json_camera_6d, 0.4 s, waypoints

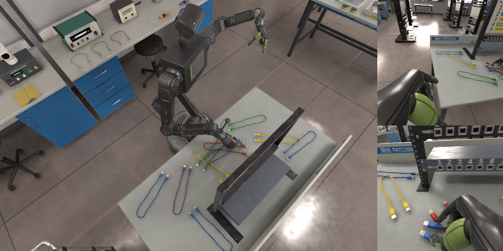R 322 106 1392, 58 9 81, 51 74 -45, 14, tips 15 26 124, 15 67 126, 6 44 74, -10 40 67, -22 39 60. L 474 -544 1471, -38 81 45, -75 -55 36, 72, tips 15 12 123, 16 -105 124, 6 -44 75, -10 -40 67, -21 -39 60. Base. Camera 1322, -6 -49 -87
{"right": {"position": [0.322, 0.106, 1.392], "rotation": [0.635, -0.669, -0.386, 0.506, 0.738, -0.447], "gripper": 0.014, "thumb": [0.015, 0.026, 0.124], "index": [0.015, 0.067, 0.126], "middle": [0.006, 0.044, 0.074], "ring": [-0.010, 0.040, 0.067], "little": [-0.022, 0.039, 0.060]}, "left": {"position": [0.474, -0.544, 1.471], "rotation": [-0.537, 0.204, -0.818, -0.753, -0.553, 0.356], "gripper": 0.072, "thumb": [0.015, 0.012, 0.123], "index": [0.016, -0.105, 0.124], "middle": [0.006, -0.044, 0.075], "ring": [-0.010, -0.040, 0.067], "little": [-0.021, -0.039, 0.060]}, "base": [0.000, 0.000, 0.000]}

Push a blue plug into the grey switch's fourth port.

{"right": {"position": [0.333, 0.108, 1.396], "rotation": [0.633, -0.672, -0.384, 0.509, 0.735, -0.447], "gripper": 0.007, "thumb": [0.016, 0.031, 0.124], "index": [0.015, 0.062, 0.125], "middle": [0.006, 0.044, 0.073], "ring": [-0.010, 0.041, 0.066], "little": [-0.021, 0.039, 0.060]}, "left": {"position": [0.474, -0.544, 1.471], "rotation": [-0.537, 0.204, -0.818, -0.753, -0.553, 0.356], "gripper": 0.072, "thumb": [0.015, 0.012, 0.123], "index": [0.016, -0.106, 0.124], "middle": [0.006, -0.044, 0.075], "ring": [-0.010, -0.040, 0.067], "little": [-0.021, -0.038, 0.061]}, "base": [0.000, 0.000, 0.000]}
